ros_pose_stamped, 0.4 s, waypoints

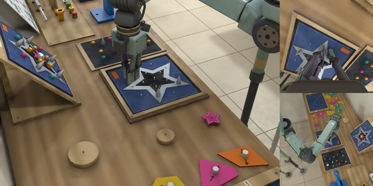R 653 -116 52, 0 0 -100, 43 -90 0, 12. Base. Camera 979 637 681, -32 -69 -65, -90 44 -2
pose: {position: {x: 0.6531, y: -0.1159, z: 0.0517}, orientation: {x: 0.975, y: 0.221, z: 0.001, w: 0.002}}
gripper: {position: 0.0122}
base: {forward: 0.0000, left: 0.0000, turn_left: 0.000}

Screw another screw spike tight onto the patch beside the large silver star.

pose: {position: {x: 0.6515, y: -0.1073, z: 0.0476}, orientation: {x: 0.970, y: 0.241, z: -0.001, w: -0.002}}
gripper: {position: 0.0077}
base: {forward: -0.0001, left: -0.0001, turn_left: 0.000}
